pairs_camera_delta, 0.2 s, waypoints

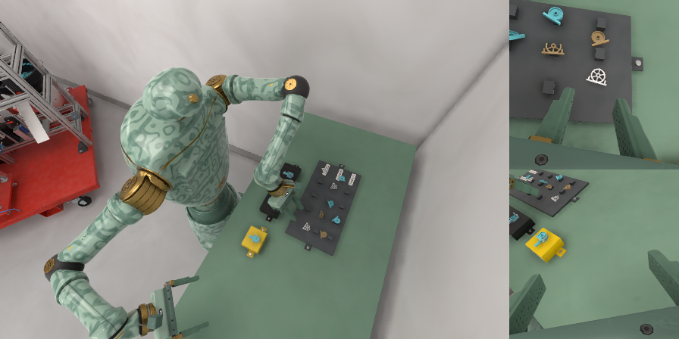R -158 373 663, 82 0 57, 33 81 -48, 110. L 155 158 872, 56 70 45, -58 72 -38, 42. Base. Camera 916, -8 -52 -85

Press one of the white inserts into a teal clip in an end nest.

R: position x=+0 y=+0 z=+0 rotation rx=+0.0 ry=-0.1 rz=+0.0 | L: position x=+30 y=+30 z=+2 rotation rx=+0.9 ry=+0.8 rz=+2.9 | base forward=+0 left=+0 turn_left=+0.0
